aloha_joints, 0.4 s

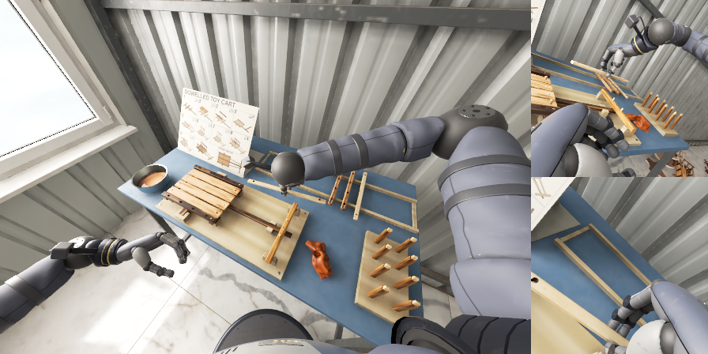R joints 99 32 -109 120 55 -90 118, 493 -119 124, 0 0 -100, 90 -43 0, 10, tips 15 34 124, 24 58 125, 6 58 125, -10 43 56, -22 41 51. L joints -10 68 -16 111 145 -64 -31, 296 195 114, -59 -73 -33, -73 66 -16, 20, tips 15 -29 124, 21 -64 126, 4 -64 125, -12 -65 122, -28 -67 110. Torso joints 667. Base. Camera 130 -9 579, 68 -8 -73, -11 -99 0
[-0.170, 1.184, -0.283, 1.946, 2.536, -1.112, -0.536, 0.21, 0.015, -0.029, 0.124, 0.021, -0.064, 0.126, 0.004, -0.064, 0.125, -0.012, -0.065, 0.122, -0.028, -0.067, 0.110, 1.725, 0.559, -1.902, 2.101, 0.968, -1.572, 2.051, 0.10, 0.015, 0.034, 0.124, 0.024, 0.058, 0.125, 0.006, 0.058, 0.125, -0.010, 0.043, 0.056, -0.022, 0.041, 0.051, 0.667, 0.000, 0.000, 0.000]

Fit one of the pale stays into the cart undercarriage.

[-0.157, 1.178, -0.312, 1.931, 2.533, -1.109, -0.554, 0.21, 0.015, -0.029, 0.125, 0.021, -0.064, 0.126, 0.004, -0.064, 0.126, -0.012, -0.065, 0.122, -0.028, -0.067, 0.110, 1.590, 0.242, -1.871, 1.852, 1.037, -1.731, 2.338, 0.00, 0.016, 0.045, 0.121, 0.023, 0.052, 0.124, 0.006, 0.052, 0.123, -0.010, 0.043, 0.055, -0.021, 0.041, 0.051, 0.675, 0.000, 0.000, 0.000]
